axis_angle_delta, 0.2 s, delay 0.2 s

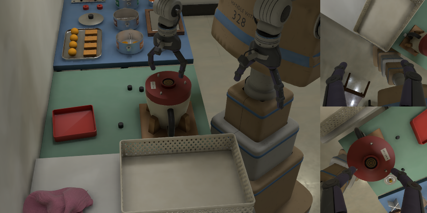R 332 -153 233, -1 -1 -100, 43 -90 1, 85, tips 0 -52 146, 0 50 147. L 332 224 381, 0 0 -100, 0 -100 0, 126, tips 0 75 146, 0 -74 147. Base. Camera 1102 774 1103, -47 -59 -65, -78 63 0

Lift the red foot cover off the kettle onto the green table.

right position: 0.0 0.9 0.0; rotation: 0.52 -0.19 0.83 0.8; gripper: 8.6; thumb: 0.0 0.0 0.0; index: 0.0 0.1 0.0
left position: 0.0 -0.1 0.0
base: 0.0 0.0 0.0
